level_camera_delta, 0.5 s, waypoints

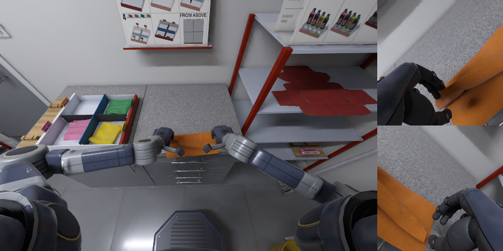R 131 569 351, -3 99 17, -14 -17 98, 24, tips 15 27 124, 24 66 126, 6 66 125, -10 40 66, -21 39 59. L -93 574 343, 3 99 17, -17 17 -97, 24, tips 15 -27 125, 24 -66 126, 6 -66 125, -10 -40 66, -21 -39 60. Base. Head 0 52. Camera 638, 0 79 61, 100 0 0

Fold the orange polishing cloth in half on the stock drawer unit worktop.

R500501501500500500499t500500500i500500500m500500501r500500500l500500500 L500501501t500500500i500500500m500500500r500500500l500500500 B500500500
